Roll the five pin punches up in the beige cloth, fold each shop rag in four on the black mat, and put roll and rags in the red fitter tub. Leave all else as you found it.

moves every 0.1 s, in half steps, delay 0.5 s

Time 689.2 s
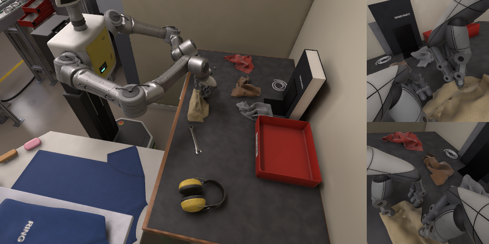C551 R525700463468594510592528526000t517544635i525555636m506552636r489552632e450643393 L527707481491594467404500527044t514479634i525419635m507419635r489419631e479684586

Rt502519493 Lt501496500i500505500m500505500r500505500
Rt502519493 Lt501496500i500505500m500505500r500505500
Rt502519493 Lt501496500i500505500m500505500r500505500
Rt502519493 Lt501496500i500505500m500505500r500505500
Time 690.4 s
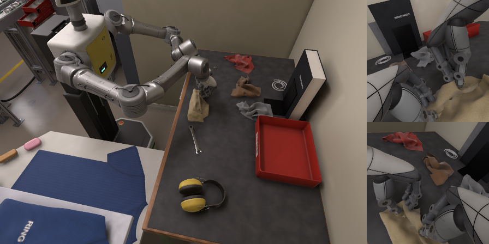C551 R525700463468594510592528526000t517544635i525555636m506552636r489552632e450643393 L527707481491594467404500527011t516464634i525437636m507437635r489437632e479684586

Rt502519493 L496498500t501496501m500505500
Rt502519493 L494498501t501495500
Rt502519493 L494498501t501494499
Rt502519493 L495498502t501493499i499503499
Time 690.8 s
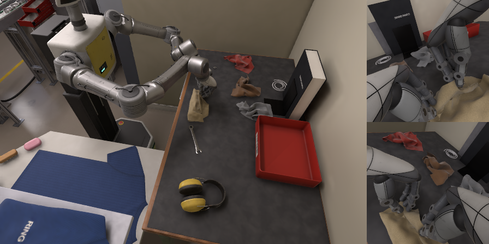C551 R525700463468594510592528526000t517544635i525555636m506552636r489552632e450643393 L527707481491594467404500527000t517459634i525444636m507444636r489446632e479684586

Rt502519493 L495498502t501490497i498506498m499504498
Rt502519493 Lt502483494i497509496m499506497
Rt502519493 L496498500t503477490i496513494m499508495
Rt502519493 Lt503477491m499507496
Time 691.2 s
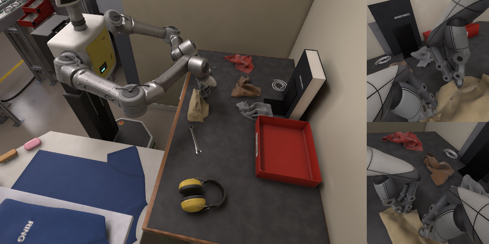C551 R525700463468594510592528526000t517544635i525555636m506552636r489552632e450643393 L527707481491594467404500527000t517457635i526447635m507448636r489449632e479685587

Rt502519493 Lt502479491
Rt502519493 Lt502479491
Rt502519493 Lt502479491
Rt502519493 Lt502480492
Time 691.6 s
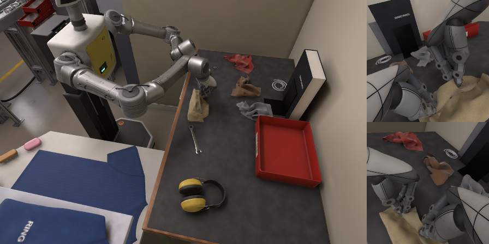C551 R525700463468594510592528526000t517544635i525555636m506552636r489552632e450643393 L526707481491594467404500527000t518455635i525447635m507448636r489449632e479685587

Rt502519493 Lt502480492
Rt502519493 Lt502480492
Rt502519493 Lt502480492
Rt502519493 Lt502480492
Rt502519493 Lt502480492
Rt502519493 Lt502480491
Rt502519493 Lt502480491
Rt502519493 Lt502480491
Rt502519493 Lt502480492
Rt502519493 Lt502480492
Rt502519493 Lt502480492
Rt502519493 Lt502480492
Rt502519493 Lt502480492
Rt502519493 Lt502480492
Rt502519493 Lt502480492
Rt502519493 Lt502480491
Rt502519493 Lt502480491
Rt502519493 Lt502480491
Rt502519493 Lt502480492
Rt502519493 Lt502480492
Rt502519493 Lt502480492
Rt502519493 Lt502480492
Rt502519493 Lt502480492
Rt502519493 Lt502480492
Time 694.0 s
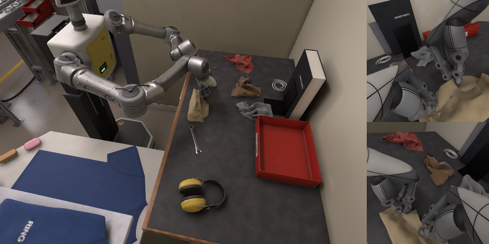C551 R525700463468594510592528526000t517544635i525555636m506552636r489552632e450643393 L526707481491594467404500527000t518453634i526446636m506449635r489449632e479685587

Rt502519493 Lt502480491
Rt502519493 Lt502480491
Rt502519493 Lt502480491
Rt502519493 Lt502480492
Rt502519493 Lt502480492
Rt502519493 Lt502480492
Rt502519493 Lt502480492
Rt502519493 Lt502480492
Rt502519493 Lt502480492
Rt502519493 Lt502480491
Rt502519493 Lt502480491
Rt502519493 Lt502480491
Rt502519493 Lt502480492
Rt502519493 Lt502480492
Rt502519493 Lt502480492
Rt502519493 Lt502480492
Rt502519493 Lt502480492
Rt502519493 Lt502480491
Rt502519493 Lt502480491
Rt502519493 Lt502480491
Rt502519493 Lt502480492
R496498500501500497500t502519493 L498496501t502480492
R492496502502502495500t502519493 L499492503t502480492
R487496500501506493500t502519493 L499488503t502480492
R481498498502508490500t502519493 L500484504t502480492
R480500500501510488500t502519493 L500482504t502480491
R483500501500510487500t502519493 L502480504t502480491
R485500500500510487500t502519493e488504483 L502480505t502480491e508484503
R485500500500510487500t502519493 L503482507t502481492
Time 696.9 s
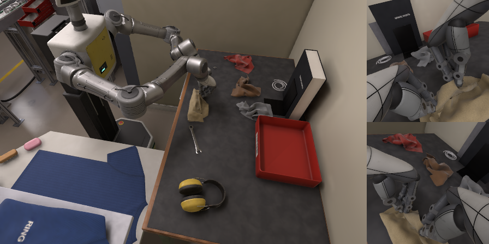C551 R524699463472595511594525524000t517544635i525555636m506552636r489552632e448644391 L526706482491594467404500527000t518453634i526446636m506449635r489449632e479684587

R485500500500510487500t502519493 L502482508t501485494i496510496m500502498r500497500
R483500501500510487500t502519493 L503480507t499505499i500494501m501489501r500485502
R480502500499510487500t502519493 L504484509t496523500i502473502m501470501r500472502
R480502500499510487500t502519493 L505486511501502502500t495528500i502472500m500471501r500472501
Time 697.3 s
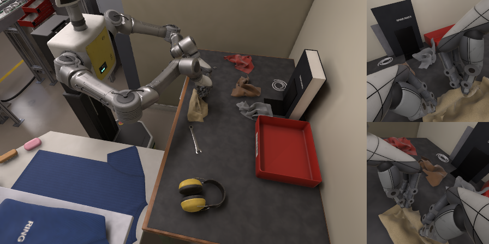C551 R521700463482597513597516517000t517544635i525555636m506552636r489552632e444645386 L527702483491594467404500527000t518453634i526446636m506449635r489449632e480681588

R483504501500510487500t502519493 L507486510502504504500t495528500i501475499m500481500r500483499
R483506501500510487500t502519493 L509488511502506505500i498488498m500488499r500492498
R483506501500510487500t502519493 L512490512503508507500r500494498
R483506501499510487500t502519493 L512490512503508507500t500502500
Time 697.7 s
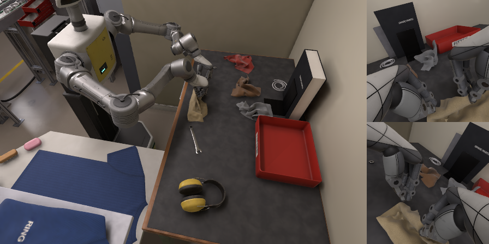C551 R518700463494599514600504508000t517544635i525555636m506551636r489552632e442647382 L528698485490594467404500527016t516464634i527432638m507431636r489429634e481679589

R481508502496510486500t502519493 L510490513501506506500i499500500m500499500
R479510503496510486500t502519493e497518499 L510492513501506506500t500499500
R481510502496510486500t502519493 L510492513502508505500
R483512501496510486500t502519493 L510492513502508505500
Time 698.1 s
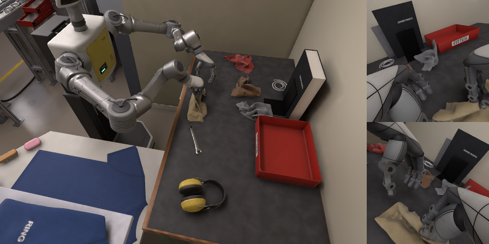C551 R516701463504599514600495501000t517544635i525555636m506551636r489552632e439652380 L530696487485594469405495531054t513485634i526414636m507415636r489416632e482675590

R482514504496508486500t502519493 L512492512503506507500
R482514504496508486500t502519493 L512492512503506507500
R483512501497508488500t502519493 L509494511502506505500
R487506501498506490500t502519492 L506494508500504504500
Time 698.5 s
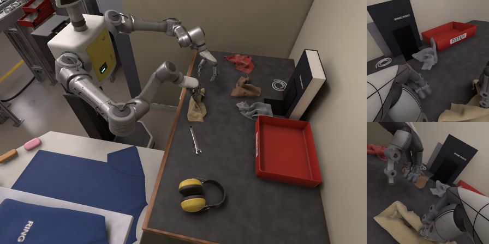C551 R513703463516598511599485494000t517544635i525555636m506551636r489552632e438656379 L533695490479594472407490536055t513485634i525414636m507414636r489413631e482672591

R490504502499504494500t502519492 L502494505
Rt502519492 L499496503500502500500
Rt502519493m500495497 L498498501
Rt502519493
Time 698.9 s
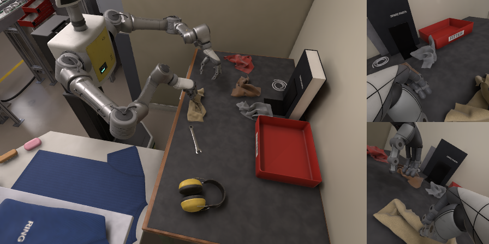C551 R510706464526596507596475488000t517544635i525555636m506551636r489552632e438662380 L536694492473593475410485540054t513485634i525414636m507414636r489413631e483669590

Rt502519493
Rt502519493
Rt502519493
Rt502519493 Lt500501500m500499500
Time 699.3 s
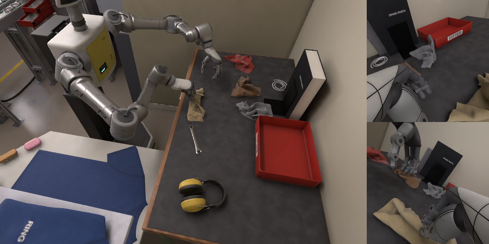C551 R509707464529596506595472487000t517544635i525555636m507551636r489552632e438664381 L536693493471592475411484542054t513485634i525414636m507414636r489413631e483668590

Rt502519493 L497500497503502501500t499504500i500496500m500496500r500496500
Rt502519493 L494502492505504502500t499507500i500493500m500492500r500493500
Rt502519493 L493504484507508501500t499509500i500491500m500491500r500491500
Rt502519493 L489506476510510502500
Rt502519493 L488506475512512503500
Rt502519493 L488506475512514503500
Rt502519493 L488506475512514503500
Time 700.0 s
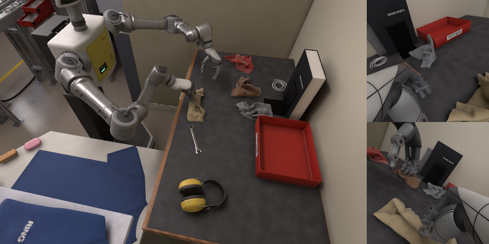C551 R509707464529596506595472487000t517544635i525555636m507551636r489552632e438664381 L536694492470593477411482543061t512488634i525410636m507410636r489410631e484668589

Rt502519493 L489506476512512501500
Rt502519493 L488506475512514501500
Rt502519493 L488508475512514503500
Rt502519493 L489508476512512503500
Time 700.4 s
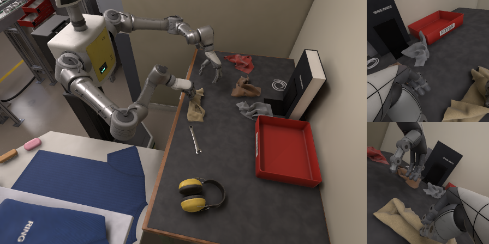C551 R509707464529596506595472487000t517544635i525555636m507551636r489552632e438664381 L534696487466593488416476549074t511494634i525404636m507404636r489404631e486666582

Rt502519493 L489508476512512503500
Rt502519493 L488510479510512502500
Rt502519493 L488514483509510500500
Rt502519493 L490520493506506499500
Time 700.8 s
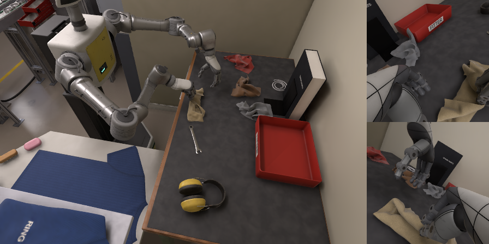C551 R509707464529596506595472487000t517544635i525555636m507551636r489552632e438664381 L532698482463593501423469555074t511494634i525404636m507404636r489404631e489663573

Rt502519493 L490528498
Rt502519493 L491534504
Rt502519493 L490534507
Rt502519493 L488532508e497514508
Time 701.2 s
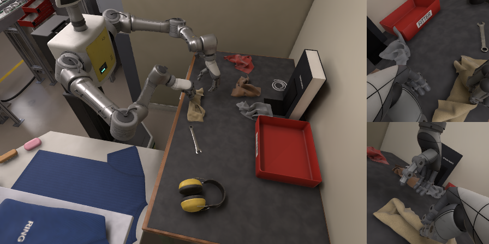C551 R509707464529596506595472487000t517544635i525555636m507551636r489552632e438664381 L530701478462592511428464559074t511494634i525404636m507404636r489404631e490662566

Rt502519493 L488530508
Rt502519493 L483524512
Rt502519493 L475518518
Rt502519493 L475508518
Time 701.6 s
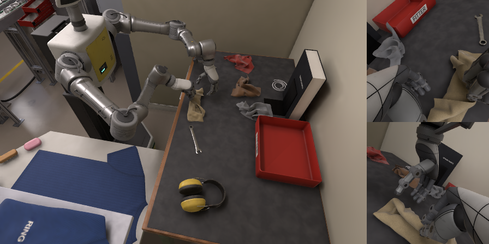C551 R509707464529596506595472487000t517544635i525555636m507551636r489552632e438664381 L528708478462592512428463559074t511494634i525404636m507404636r489404631e489666566

Rt502519493 L481502515
Rt502519493 L487500510
Rt502519493
Rt502519493 L498498501
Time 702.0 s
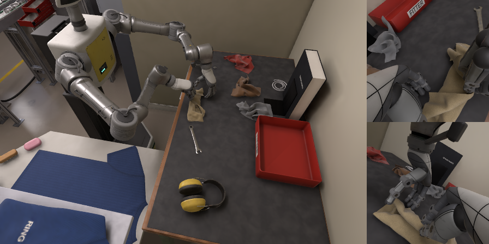C551 R509707464529596506595472487000t517544635i525555636m507551636r489552632e438664381 L525714481463592512428463559074t511494634i525404636m507404636r489404631e488669571

Rt502519493
Rt502519493 Lt500498500m500501500r500501500
Rt502519493 L498494501i500499500m500500499r500503500
Rt502519493 L499490498t500494500i500501500m500501500r500505500
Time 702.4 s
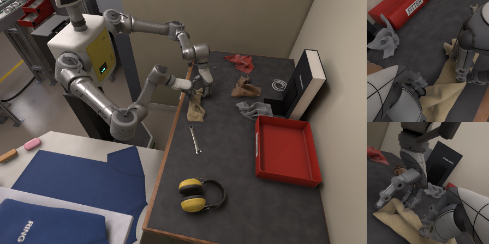C551 R509707464529596506595472487000t517544635i525555636m507551636r489552632e438664381 L522714483463592512428463559074t511494634i525404636m507404636r489404631e487670574

Rt502519493 L501488497t501490500i500504500m500503500r500505500
Rt502519493 L501488497t500499500i500499499m500501500r500501500
Rt502519493 L501486497t500499500i500501500m500503500r500502500
Rt502519493 L500486500t500499500i500503500m500505500r500503500
Rt502519493 L500488500t501496500i500506500r500505500
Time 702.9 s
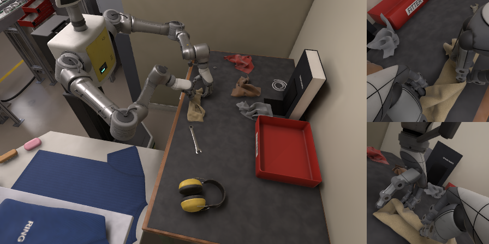C551 R509707464529596506595472487000t517544635i525555636m507551636r489552632e438664381 L522714483463592512428463559072t512493634i525404636m507405635r489405631e487669573

Rt502519493 L498490501t501496500i500505500m500505500r500505500
Rt502519493 L497488499497500499500t501496500i500505500m500505500r500505500
Rt502519493 L497488499497500497500t501496500i500505500m500505500r500504500
Rt502519493 L498488501498500496500i500505500m500505500r500505500
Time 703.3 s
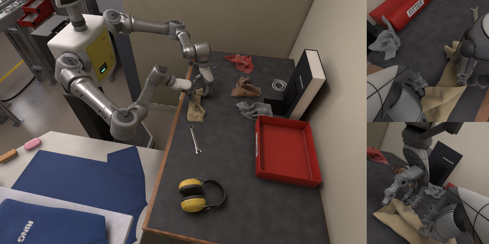C551 R509707464529596506595472487000t517544635i525555636m507551636r489552632e438664381 L523711482463592512428463559066t512488634i525405635m507407635r489409631e488668572

Rt502519493 L498490501498500496500t501497500i500505500m500505500
Rt502519493 L496490502498500496500t501497500i500505500m500505500r500505500
Rt502519493 L495492502497500497500t501497500i500505500m500505500r500504500
Rt502519493 L495492502496498495500t501497500i500505500m500505500r500505500
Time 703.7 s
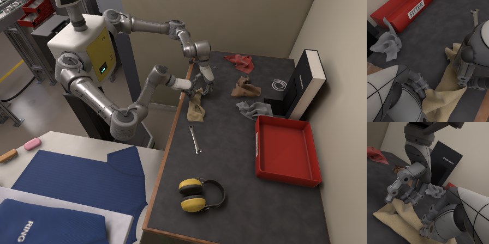C551 R509707464529596506595472487000t517544635i525555636m507551636r489552632e438664381 L523709482463592511428464559054t513484634i525412635m507414635r489415631e488667573

Rt502519493 L496492502496498495500t501497500i500505500m500504500r500504500
Rt502519493 L496492502496500495500t501497500i500505500m500505500r500504500
Rt502519493 L495494502498500495500t501496500i500505500m500504500r500504500
Rt502519493 L495496502498498495500i500505500m500505500r500504500
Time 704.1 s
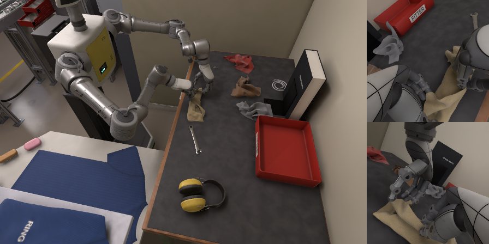C551 R509707464529596506595472487000t517544635i525555636m507551636r489552632e438664381 L523707482466593510427467560044t514480634i525418635m507420635r489420631e488667574

Rt502519493 L496496502496498495500t501496500i500505500m500504500r500504500
Rt502519493 L498496501496500495500i500505500m500505500r500504500
Rt502519493 L496496502496500495500t501496500i500505500r500504500
Rt502519493 L496498502496500495500t501494501i500505500m500504500r500505500
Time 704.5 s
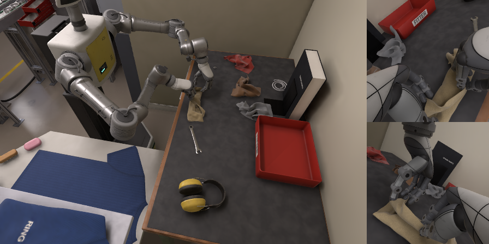C551 R509707464529596506595472487000t517544635i525555636m507551636r489552632e438664381 L523706482469595506426471560035t514476634i525425635m506426635r489425631e487668576

Rt502519493 L496498502498500495500t501497501i500504500m500504500
Rt502519493 L498498501498498496500t501496500i500505500m500505500r500505500
Rt502519493 L497498499497498497500t501495500i500505500m500505500r500505500
Rt502519493 L499498498t501494500i500506500m500505500r500505500
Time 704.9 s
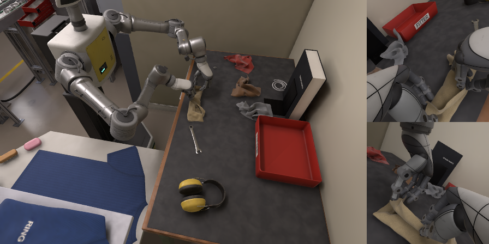C551 R509707464529596506595472487000t517544635i525555636m507551636r489552632e438664381 L523705482472596504424476560025t515472634i525431635m506431635r489430631e487669578

Rt502519493 L500498500498500496500i500506500m500505500r500505500
Rt502519493 L500498500t501495500i500506500m500505500r500505500
Rt502519493 L500500500499500498500t501495500i500506500m500505500r500505500
Rt502519493 L499498498499500498500t501495500i500506499m500505500r500505500
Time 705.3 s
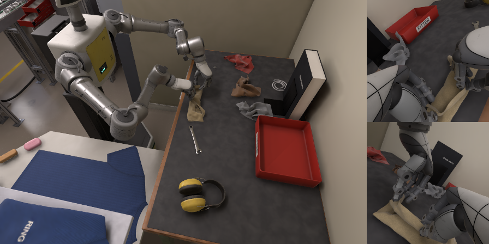C551 R509707464529596506595472487000t517545635i525555636m507551636r489552632e438664381 L523705482475597501423480560015t516468634i525436636m506436635r489436631e486670580

Rt502519493 Lt501495500i500505499m500505500r500505500
Rt502519493 L498498501t501494500m500505500r500504500
Rt502519493 Lt501493500r500503500
Rt502519493 Lt501492499
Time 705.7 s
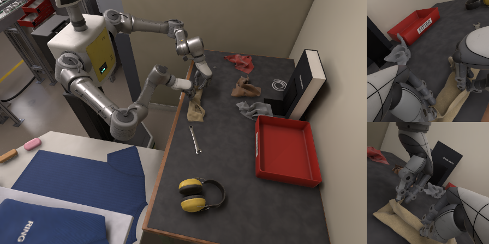C551 R509707464529596506595472487000t517545635i525555636m507551636r489552632e438664381 L523706481477597500422482560000t517460635i525444636m506443636r489443631e486670580

Rt502519493 Lt501492498i499505499m500502499
Rt502519493 Lt502486495i498508497m500503498
Rt502519493 Lt502481493i497511496m499505497
Rt502519493 Lt502481493i496511496
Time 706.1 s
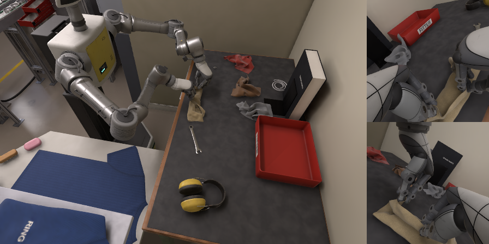C551 R509707464529596506595472487000t517545635i525555636m507551636r489552632e438664381 L523706481478597500422482560000t517459636i526446636m507448636r489448632e486670580

Rt502519493 Lt502482494
Rt502519493 Lt502483494
Rt502519493 Lt502483494
R498500501499500498500t502519493 L495498502497498497500t502483494
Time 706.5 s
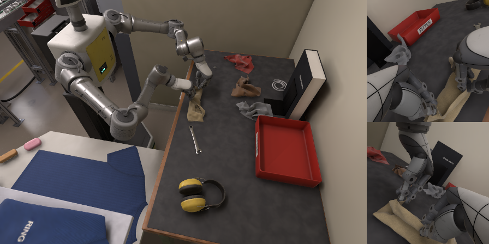C551 R509707464529596506595472487000t517545635i525555636m507551636r489552632e438664381 L523706481478597500422482560000t517456635i527446636m507449635r489449631e486670580

R496502500t502519493 L492498506496496495500t502483494
R494502501500500496500t502519493 L490500511492496493500t502483494
R494502501501498493500t502519493 L488500512491494489500t502483494
R496504502501498493500t502519493 L485500511491492489500t502483494
R496506500501498493500t502519493 L484500514491492489500t502483494
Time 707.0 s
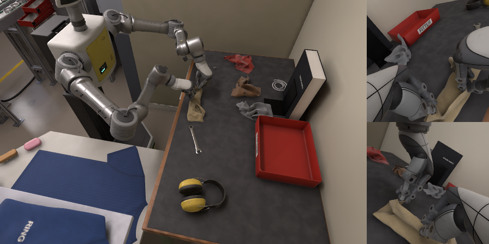C551 R509707464529596506595472487000t517545635i525555636m507551636r489552632e438664381 L523706481478598499422483560000t517455635i526446636m506450635r489449632e486671581

R496506500501498493500t502519493 L484502514488492488500t502483494
R494506501501498493500t502519492 L483502512488492488500t502483494
R495504502502498495500t502519492 L485504511491492489500t502483494
R496504500502498495500t502519493 L485506511491494489500t502483494
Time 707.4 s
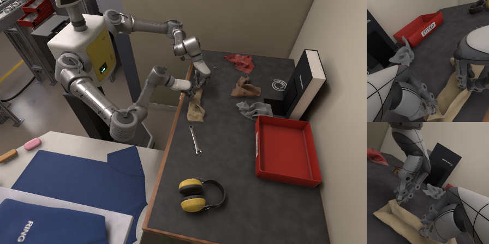C551 R509708464532594507594469488000t517544635i525555636m507551636r489552632e437667380 L522706483485599493419492558000t517455635i526446636m506450635r489449631e483675586

R496506500501498493500t502519493 L484508509492494486500t502483494
R494506501501498493500t502519493 L486506508492492486500t502483494e483526516
R494506501501496493500t502519492 L485508507492492486500t502483494
R496506500501496493500t502519492 L485508507492492486500t502483494
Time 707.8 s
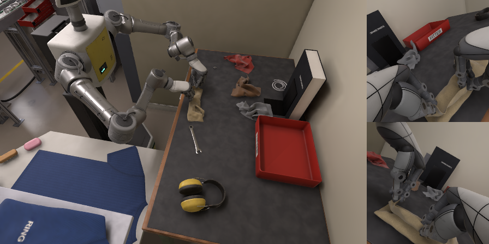C551 R508709464537593508593464489000t517544635i525555636m507551636r489552632e435669379 L519706486494599484415504553000t517455635i526446636m506450635r489449631e479681592

R496506500t502519492e494504496 L485508507493492485500t502483494
R496506500500498496500t502519493e495504498 L485510507493494485500t502483494
R496506500501496493500t502519493e492510497 L485510507493494485500t502483494
R494508501501496493500t502519493 L487510506492492486500t502483494
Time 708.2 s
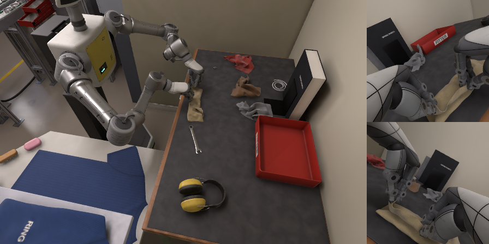C551 R508711464541591510591459490000t517544635i525555636m507551636r489552632e433673378 L517708487507597477413517547000t517455635i526446636m506450635r489449631e475687596

R496506500502496495500t502519493 L486510504492492486500t502483494
R496506502502498495500t502519493 L487510506493492485500t502483494
R496504502500498496500t502519493 L487508506494494487500t502483494
R496504502500498496500t502519493 L488506503496496491500t502483494
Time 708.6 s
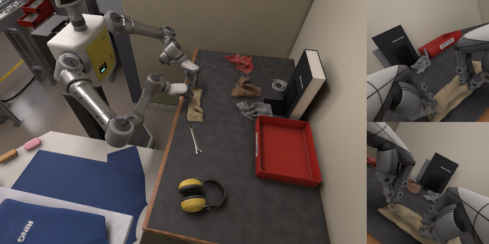C551 R507712464544589511590457492000t517544635i525555636m507551635r489552632e431674377 L515710489517595473413527541000t517455635i526446636m506450635r489449631e470694598

Rt502519493 L494504501t502483494
Rt502519492 Lt502483494
Rt502519492 Lt502483494
Rt502519493 Lt502483494
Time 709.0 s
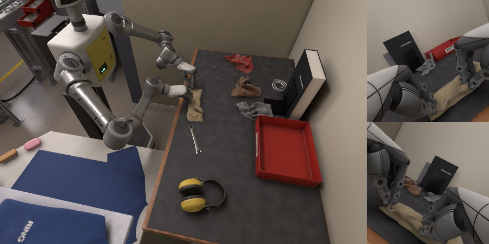C551 R507714464548587513588453493000t517544635i525555636m507551635r489552632e430677377 L513712490528591469414539534000t517455635i526446636m506450635r489449631e464702599

Rt502519493 Lt502483494
R496498500t501514495i499492497m500499499r500503500 Lt502483494
R491500500t500501498i500503500m500509500r500508500 Lt502483494
R491502500t498490499i499507498m500516500r500517500 Lt502483494
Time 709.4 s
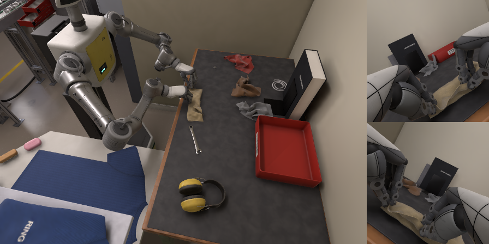C551 R507714464549586513587452494000t517544635i525555636m507551635r489552632e429677376 L512713490531589468415541533000t517455635i526446636m506450635r489449631e463704599

R492504502t498487500i500514500 Lt502483494
R492502502t498486500i500517500m500513500r500511500 Lt502483494
R490502502t499494500i500509500m500506500 Lt502483494
Ri500502500m500503500 Lt502483494
Lt502483494
Lt502483494
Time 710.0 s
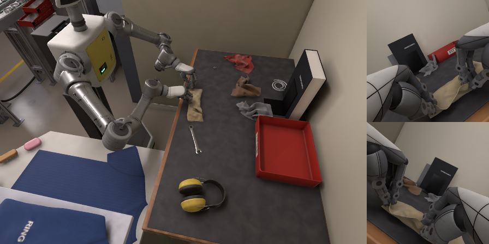C551 R506715464549586513587451494004t517540634i524559635m507562635r489563632e429678376 L512713490531589468415541533000t517455635i526446636m506450635r489449631e463704599

Lt502483494
Lt502483494
Lt502483494
Lt502483494
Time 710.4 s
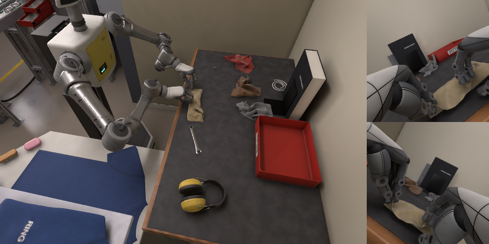C551 R504715465549586513587451494023t515531634i525571635m507570635r489570632e428679376 L512713490531589468415541533000t517455635i526446636m506450635r489449631e463704599

Lt502483494
Lt502483494
Lt502483494
R497490499 Lt502483494
R497478499 Lt502483494
R499466494e504474494 L496498502t502483494
R501458488t500499500i500501500m500501500r500502500e504462489 Lt502483494
R504464485501502506500t499496500i500505500m500505500r500505500e500464487 L498498501t502483494
R507474481504502514500t499492500i500508500m500508500r500508500e499464489 Lt502483494
R509482476506504519500i500507500r500507500e498458486 Lt502483494
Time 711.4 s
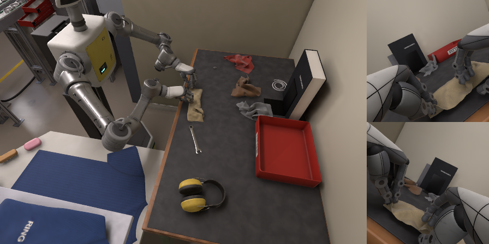C551 R504713464549586513587452494023t515531634i525570636m507570635r489570632e428678376 L512713490531589468415541533000t517455635i526446636m506450635r489449631e463704599

R509482472506504519500 Lt502483494
R510482469506504519500 Lt502483494
R511482466506504519500 Lt502483494
R511482466506504519500 Lt502483494
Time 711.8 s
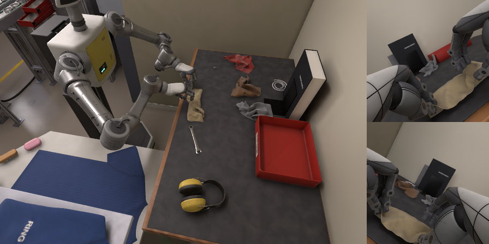C551 R506707461545588514589456492030t515528634i525574636m507574635r489575632e428670373 L512713490531589468415541533000t517455635i526446636m506450635r489449631e463703599

R511482466506506519500 Lt502483494
R511482466506506519500 Lt502483494
R512482468506504517500 Lt502483494
R512482468506504517500 Lt502483494
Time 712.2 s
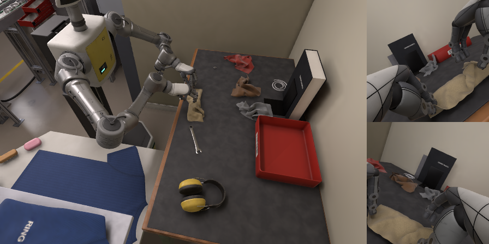C551 R508704455532593518595470488039t514523634i525578636m507578635r489579632e427661369 L512713490531589468415541533000t517455635i526446636m506450635r489449631e463704599

R509484467506504519500e493458494 Lt502483494
R509486472505504515500 Lt502483494
R507488481503502512500 Lt502483494
R502492490502502505500 Lt502483494
